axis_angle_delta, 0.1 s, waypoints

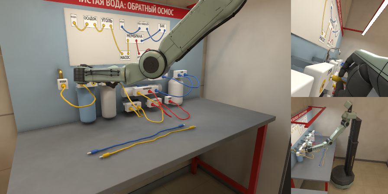R 716 -32 239, 26 -69 -67, -26 -72 64, 4, tips 20 39 128, 24 71 130, 8 54 76, -14 52 68. Base. Camera -41 609 396, 64 -73 -24, -76 -65 -1

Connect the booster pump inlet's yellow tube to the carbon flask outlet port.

position: -0.4 -0.1 -0.2; rotation: -0.95 0.01 -0.30 0.1; gripper: 0.9; thumb: 0.0 -0.3 -0.1; index: 0.0 0.3 0.0; middle: 0.0 0.0 0.1; ring: 0.0 -0.1 0.1
base: 0.0 0.0 0.0
